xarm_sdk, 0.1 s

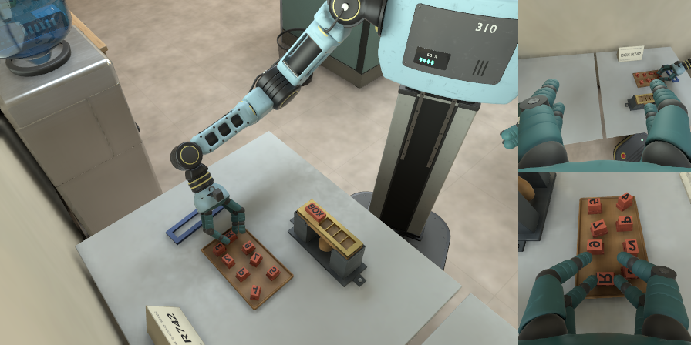R 498 -361 40, 30 64 -71, 91 -42 0, 30, tips 19 -23 131, 19 24 131, -19 19 132, -19 -17 132. L 449 158 472, 66 -44 -61, -54 -84 1, 112, tips 19 66 131, 19 -66 131, -19 -66 131, -19 66 131. Base. Camera 926 -16 882, -57 -33 -75, -44 89 -6
right.set_servo_cartesian([497.8, -361.0, 40.2, -179.9, -44.6, 64.9])
right.set_gripper_position(232)
right.move_thumb(18.6, -23.1, 131.1)
right.move_index(18.6, 23.5, 130.6)
right.move_middle(-18.6, 19.1, 132.1)
right.move_ring(-18.6, -17.0, 131.8)
left.set_servo_cartesian([448.8, 157.6, 472.3, 178.9, -52.6, -32.0])
left.set_gripper_position(850)
left.move_thumb(18.6, 66.1, 131.0)
left.move_index(18.6, -66.2, 131.0)
left.move_middle(-18.6, -66.2, 131.0)
left.move_ring(-18.6, 66.2, 131.0)
base.move(0.0, 0.0, 0.0)

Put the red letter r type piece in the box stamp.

right.set_servo_cartesian([498.3, -360.4, 52.4, -179.9, -44.6, 64.9])
right.set_gripper_position(233)
right.move_thumb(18.6, -23.0, 130.3)
right.move_index(18.6, 23.7, 130.6)
right.move_middle(-18.6, 11.2, 130.0)
right.move_ring(-18.6, -9.8, 129.9)
left.set_servo_cartesian([448.8, 157.5, 472.3, 178.9, -52.7, -32.0])
base.move(0.1, 0.0, 0.0)
